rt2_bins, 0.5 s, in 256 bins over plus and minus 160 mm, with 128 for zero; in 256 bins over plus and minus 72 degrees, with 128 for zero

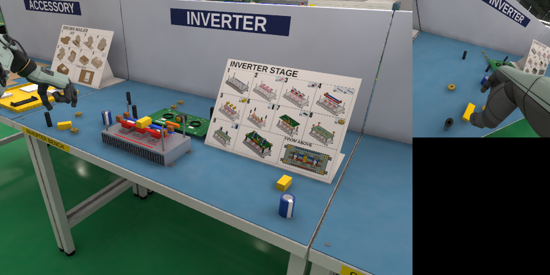R 528 430 98, 12 15 -98, 80 -60 1, 40, tips 19 16 149, 19 96 150, 8 53 89, -13 48 80. Base. Camera -74 -586 517, 74 48 -46, 54 -84 0

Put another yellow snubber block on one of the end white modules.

0 127 133 98 128 128 127 167 128 128 128 128 128 128 128 128 128 128 128 128 128 128 128
